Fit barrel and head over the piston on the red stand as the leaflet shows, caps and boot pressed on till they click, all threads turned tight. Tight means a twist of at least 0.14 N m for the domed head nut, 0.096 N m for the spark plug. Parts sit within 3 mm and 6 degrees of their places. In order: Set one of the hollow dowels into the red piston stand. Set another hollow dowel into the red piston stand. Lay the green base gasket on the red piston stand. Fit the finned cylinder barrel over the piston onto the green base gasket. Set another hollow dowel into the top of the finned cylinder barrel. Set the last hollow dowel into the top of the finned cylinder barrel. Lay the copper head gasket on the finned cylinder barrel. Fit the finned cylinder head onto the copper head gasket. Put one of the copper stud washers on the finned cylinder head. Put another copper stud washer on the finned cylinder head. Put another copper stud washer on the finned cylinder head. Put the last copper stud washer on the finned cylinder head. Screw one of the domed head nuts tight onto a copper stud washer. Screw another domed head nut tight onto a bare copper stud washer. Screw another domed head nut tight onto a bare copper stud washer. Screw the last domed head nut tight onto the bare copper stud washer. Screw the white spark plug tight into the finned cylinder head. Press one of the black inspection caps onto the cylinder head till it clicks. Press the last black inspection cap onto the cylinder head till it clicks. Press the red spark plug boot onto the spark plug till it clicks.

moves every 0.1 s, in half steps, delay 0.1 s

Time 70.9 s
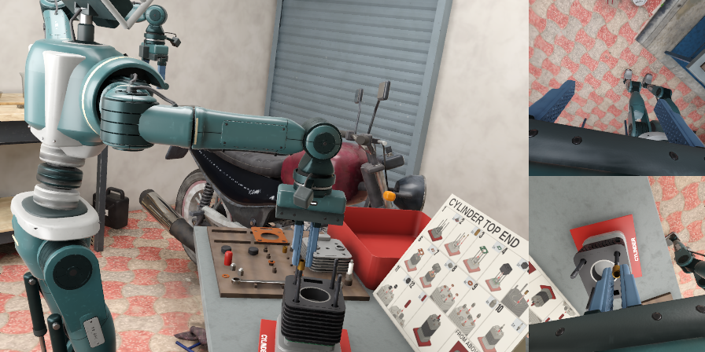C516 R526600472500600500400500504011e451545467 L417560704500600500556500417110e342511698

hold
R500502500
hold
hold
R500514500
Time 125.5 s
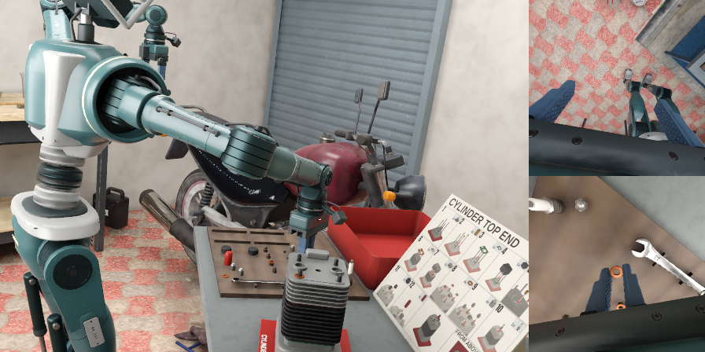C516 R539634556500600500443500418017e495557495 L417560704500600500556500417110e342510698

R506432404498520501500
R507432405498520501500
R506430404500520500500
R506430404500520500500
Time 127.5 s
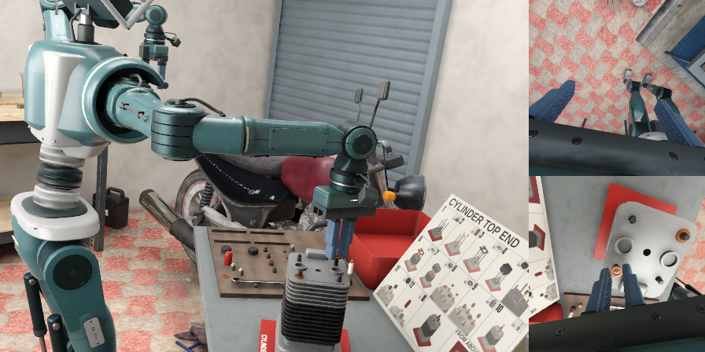C516 R544602488500600500412500453017e469548473 L417560704500600500556500417110e342511698

hold
hold
hold
R500504500
R500510500
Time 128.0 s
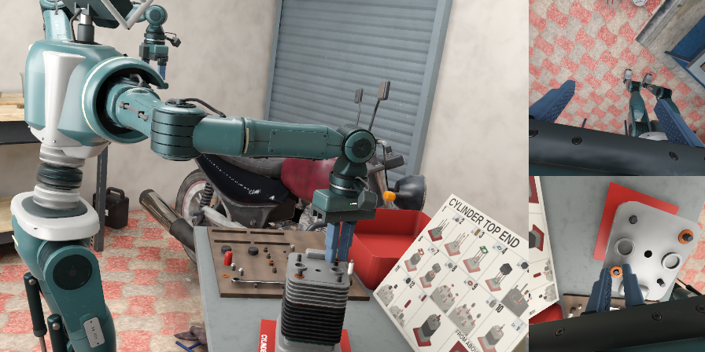C516 R544603488500600500412500453017e469548473 L417560704500600500556500417110e342511698

R500512500
R500510500
hold
hold
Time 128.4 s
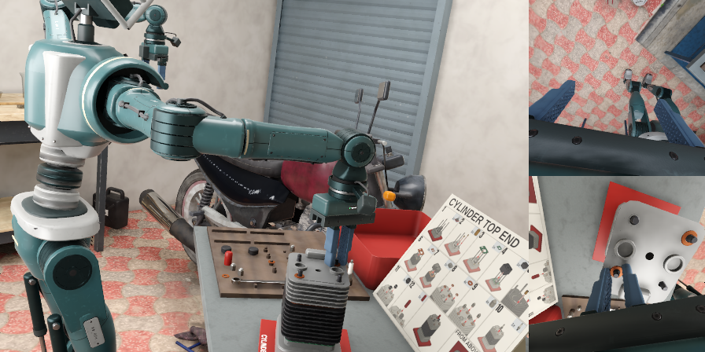C516 R544605488500600500412500453017e469548473 L417560704500600500556500417110e342511698

R500500500500500500510
R500500500500500500508
hold
hold
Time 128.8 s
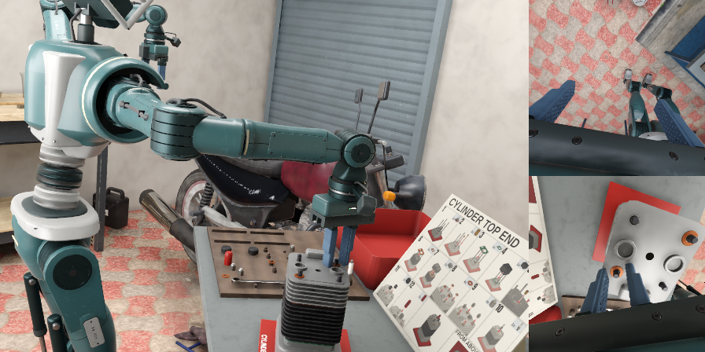C516 R544605488500600500412500453025e469548473 L417560704500600500556500417110e342511698

R500498503
R496482505
R489466516500496500500
R466466545500474500500
R445478573500450500500
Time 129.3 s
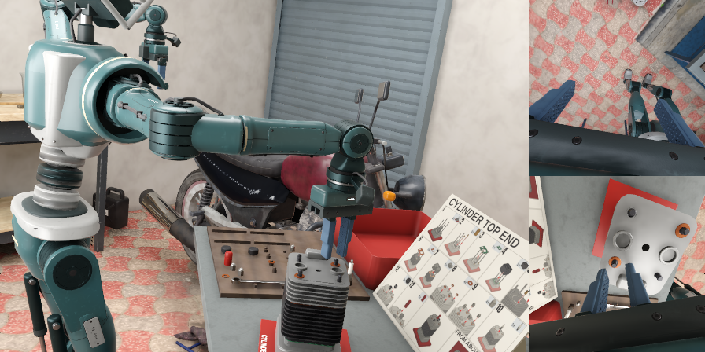C516 R540600493500600500416500446025e467547472 L417560704499600500556500417110e342511698

R433502587498442501500e473500487
R429526592500442503500e481504491
R432548590501444502500
R434562586501446502500
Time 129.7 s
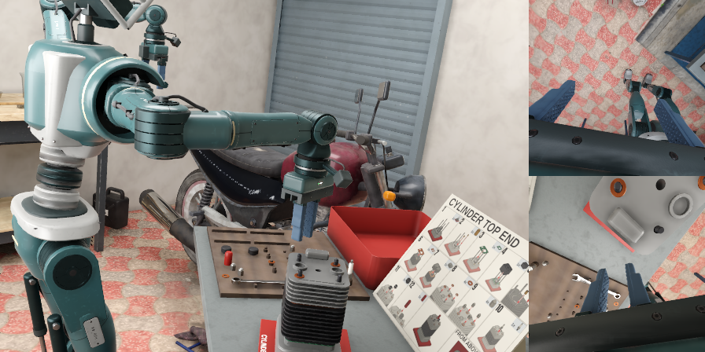C516 R525604512500600499446499416025e463547470 L417560704499600500556500417110e342511698

R438568584501448502500
R439568582501450502500
R438570581500450500500
R440570580500450500500
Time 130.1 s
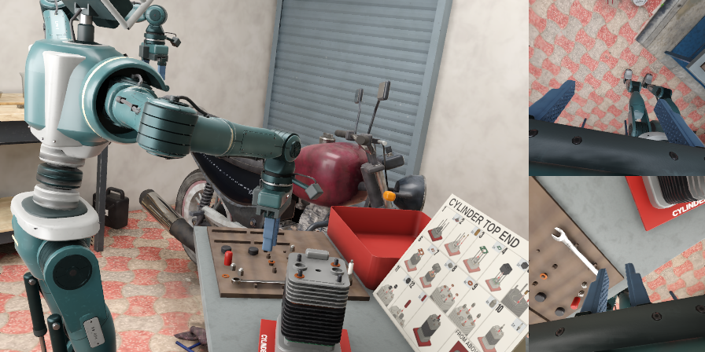C516 R511619530500600499482499402025e467547472 L417560704499600500556500417110e342511698

R440570580501450502500
R441568578501450502500
R444566576502452499500
R450560567502454499500
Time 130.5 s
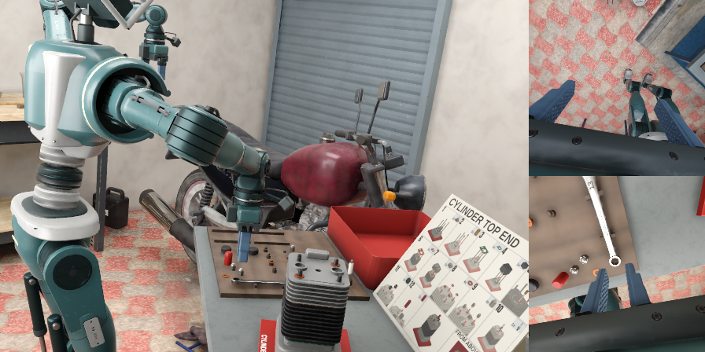C516 R498635547500600499520499402025e480552480 L417560704499600500556500417110e342511698

R465546546500470500500
R480530527500488500500
R493514510
hold
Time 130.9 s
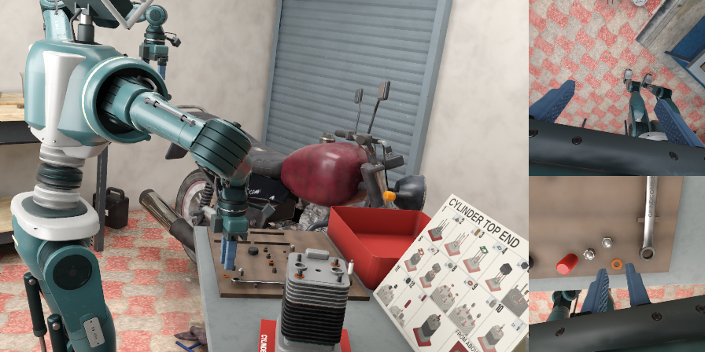C516 R493642554500600500534499406025e487556486 L417560704499600500556500417110e342511698

hold
hold
hold
R502500499
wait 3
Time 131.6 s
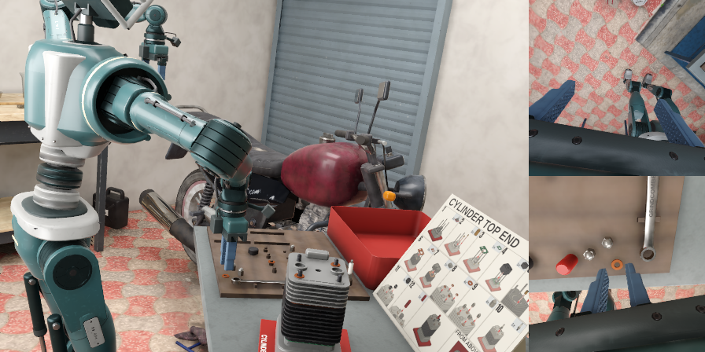C516 R493642554500600500533500406025e487556485 L417560704500600500556500417110e342511698

R502514499
R502526499
R500530500
R500524500
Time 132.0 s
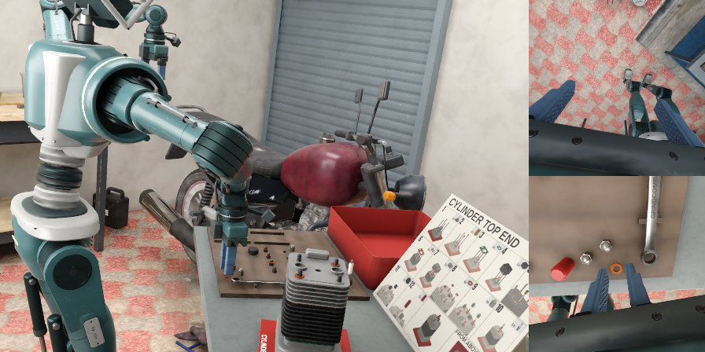C516 R493646554500600500533500406025e487557486 L417560704500600500556500417110e342511698

R499514498
R500504500
hold
hold
R500502500500498500476
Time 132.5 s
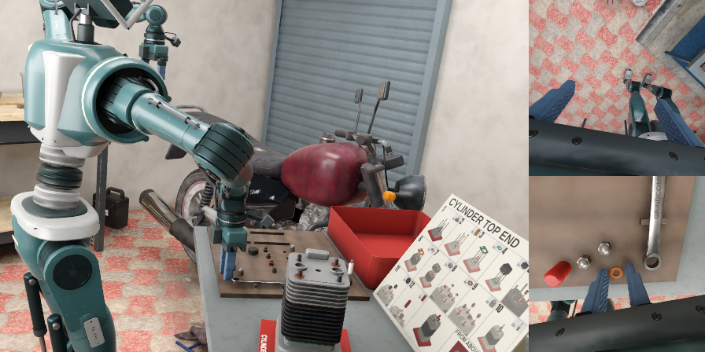C516 R493648554500600500533500406024e488558487 L417560704500600500556500417110e342511698

hold
hold
hold
R502492496
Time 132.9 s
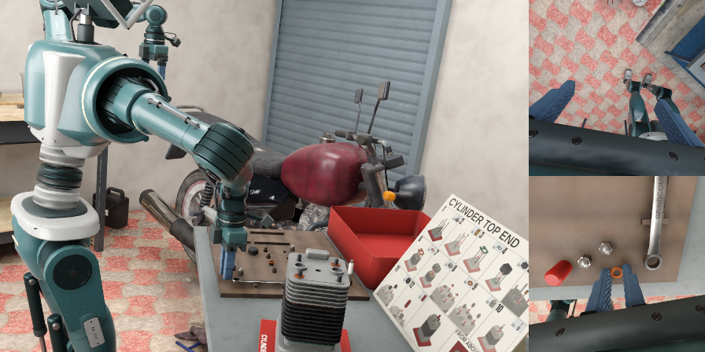C516 R493648554500600500534500406017e488558487 L417560704500600500556500417110e342511698

R504472495
R511450482500512500500
R527432455500532500500
R538426434500548500500
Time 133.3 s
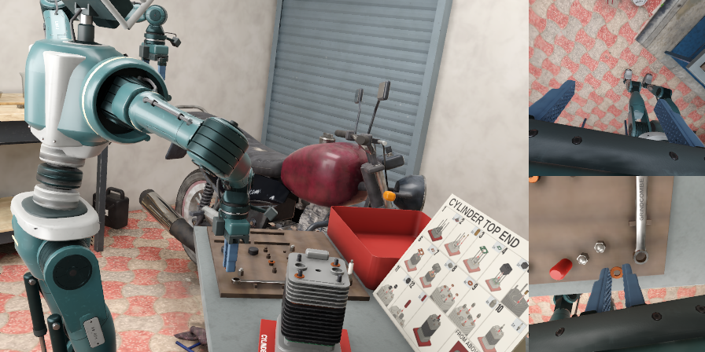C516 R496638549500600500523500403017e482553481 L417560704499600500556500417110e342511698

R544428422501554502500e425466449
R548430420501554502500e425478456
R549430419500556500500e432488466
R548432420497554500500
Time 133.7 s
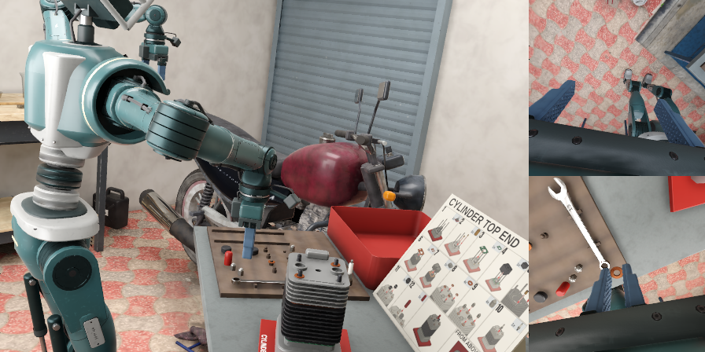C516 R507622532500600500482500402017e466547471 L417560704500600500556500417110e342510698

R548432417498556501500
R546434418500556500500
R549434419499560498500
R550436416499558498500
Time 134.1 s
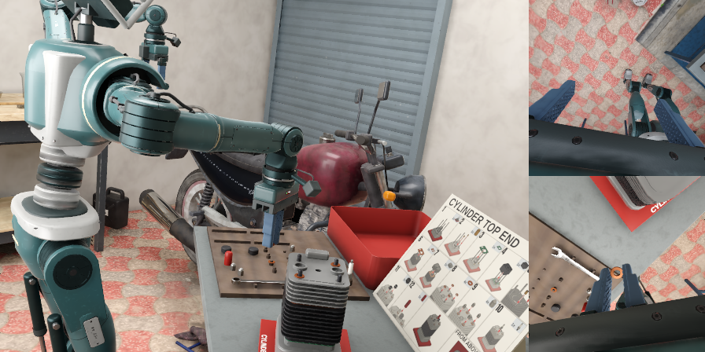C516 R518607513500600500441500419017e457546468 L417560704500600500556500417110e342510698

R550444416500550500500e496508498
R550460416500548500500
R551480418498552501500
R551494415497558500500
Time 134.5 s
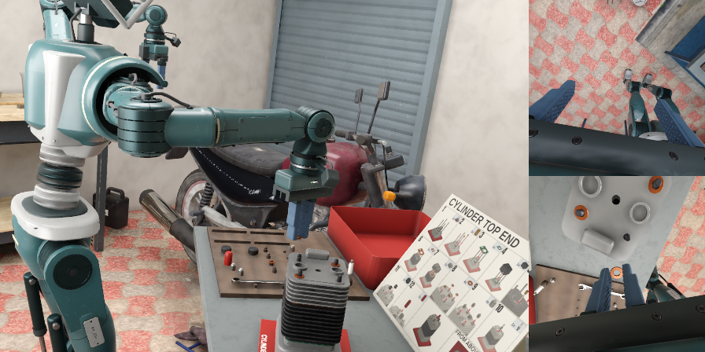C516 R527598497500600501417500444017e457547468 L417560704500600500556500417110e342510698

R553500411497564500500
R553502411499566498500
R549506419499562498500
R536510438499546498500
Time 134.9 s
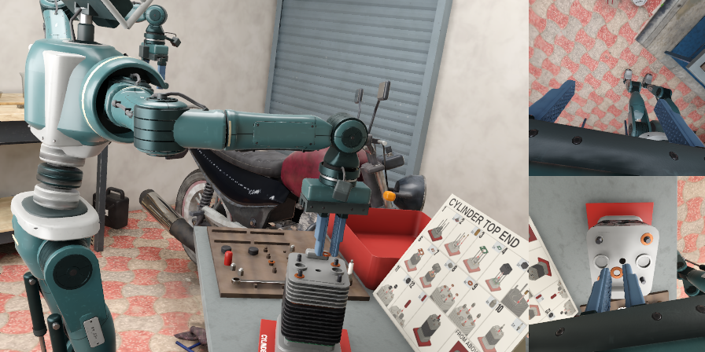C516 R540598476499600501400500494017e465546471 L417560704500600500556500417110e342510698

R523516463497522500500
R513514480
hold
R502502499
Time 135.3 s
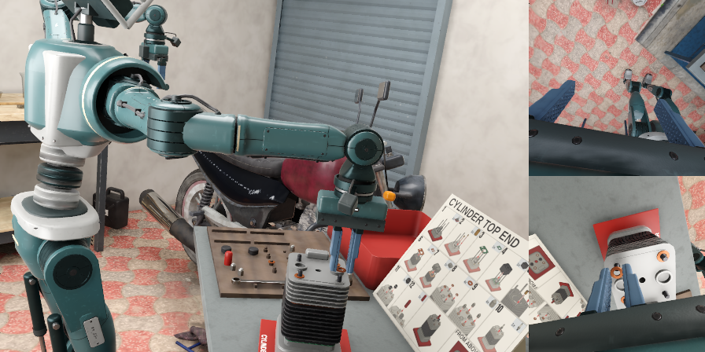C516 R543600471500600500400500504017e468547472 L417560704500600500556500417110e342510698

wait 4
R498500501
hold
hold
hold
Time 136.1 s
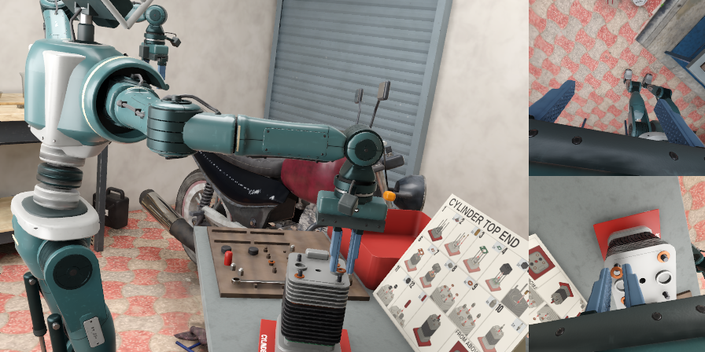C516 R543600471500600499400500504017e468547472 L417560704500600500556500417110e342510698

R498506501
R498510501
R500512500
R500512500
hold
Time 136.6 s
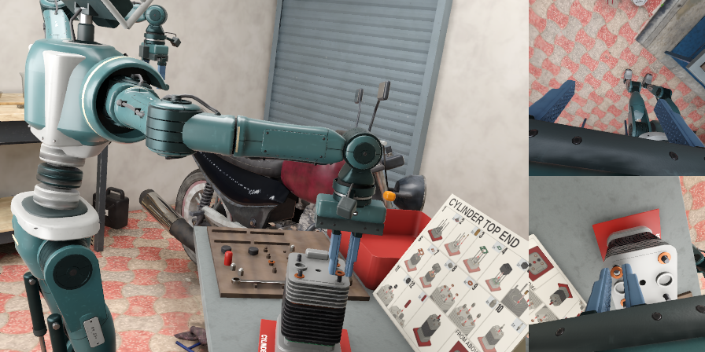C516 R543602471500600499400500504017e468547472 L417560704500600500556500417110e342510698

hold
hold
R500504500
R500510500
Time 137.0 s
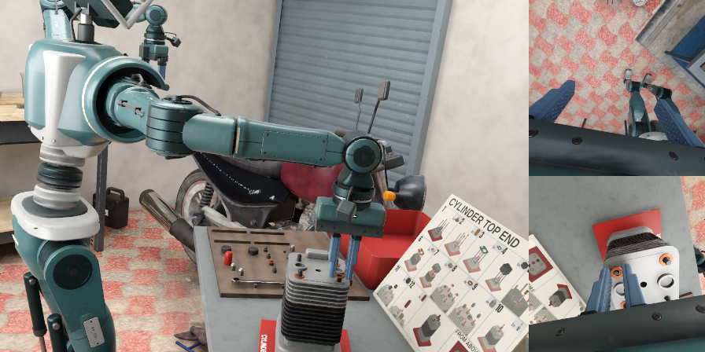C516 R543603471500600499400500504017e468547472 L417560704500600500556500417110e342510698

R500512500e499510498
R498508501e500506500
R498504501e502504499
hold
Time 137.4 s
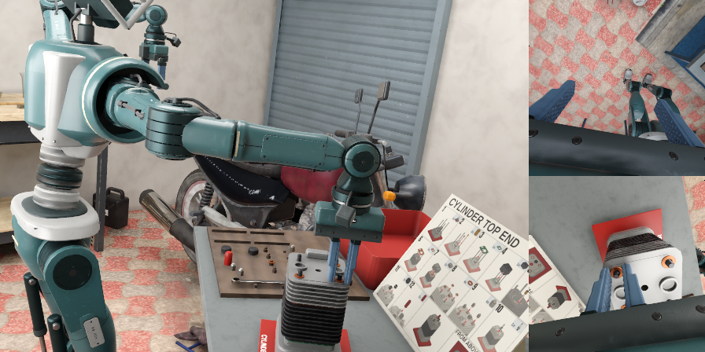C516 R543605471500600499400500504017e468548472 L417560704499600500556500417110e342511698

hold
R500500500503500500510
R500500500502500499507
R500500500500500500500
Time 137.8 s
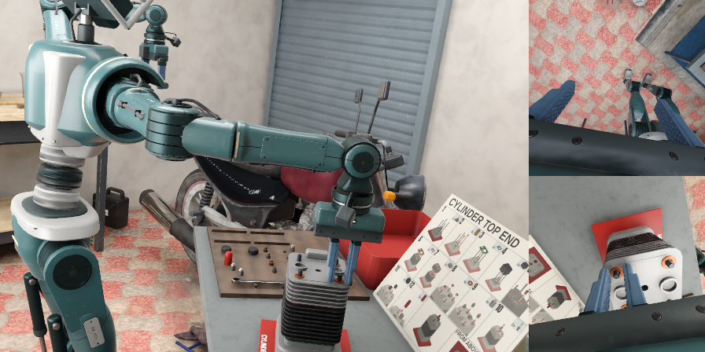C516 R543605471500600500400500504025e467548472 L417560704500600500556500417110e342511698

hold
R500498503
R498484507
R496468518500498500500
